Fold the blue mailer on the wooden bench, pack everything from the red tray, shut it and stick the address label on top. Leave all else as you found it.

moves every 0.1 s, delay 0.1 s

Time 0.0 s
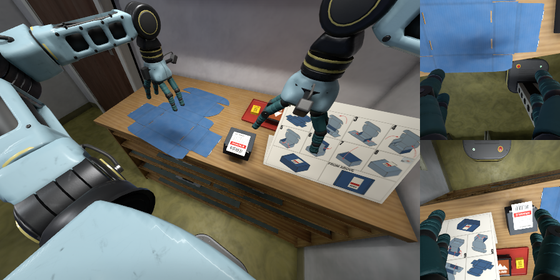C550 R546559308500600500417500556112t519434631i519566631m481566631r481434631e591518247 L460573362500600500583500444112t519566631i519434631m481434631r481566631e406528308

R500500498 L500499498
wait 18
R501496499 L500497499
R501490499e499491501 L500490499e501490501
R500480498e499482501 L500480498e501481500
R500473498e499475501 L500472498e501473500
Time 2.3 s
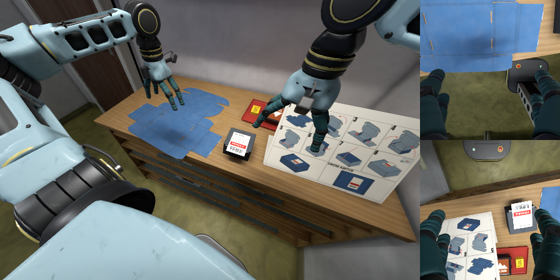C550 R547558308500600500417500556112t519434631i519566631m481566631r481434631e591518247 L460572362500600500583500444112t519566631i519434631m481434631r481566631e406528308

R500468497e498473501 L500468497e502470500
R500470498e498474501 L500470498e502471500
R500473499e499475501 L501473498e501474501
R500480499e501477501 L501480499e500477501
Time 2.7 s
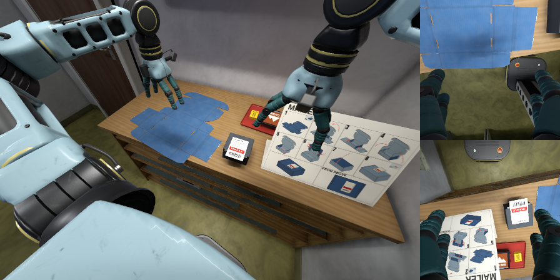C550 R547557308500600500417500556112t519434631i519566631m481566631r481434631e591517247 L460571362500600500583500444112t519566631i519434631m481434631r481566631e407527308

Re502484501 L500488499e499485501
hold
R501499498 L500498498
hold
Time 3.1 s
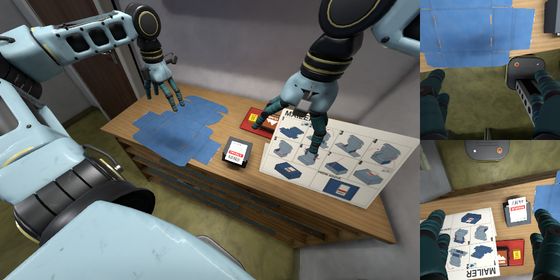C550 R547559308500600500417500556112t519434631i519566631m481566631r481434631e591518247 L460573362500600500583500444112t519566631i519434631m481434631r481566631e406528308

hold
B500502500
B499506501
B498513503
B497520504
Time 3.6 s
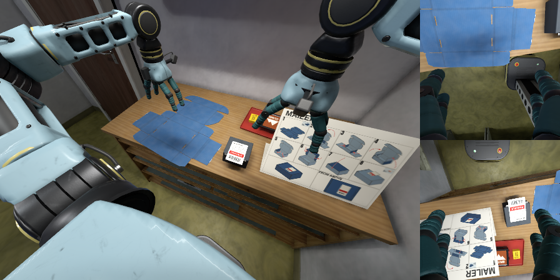C549 R546559308500600500417500556112t519434631i519566631m481566631r481434631e591518247 L460573362500600500583500444112t519566631i519434631m481434631r481566631e406528308

B497527506
B496533507
B494539508
B493544509
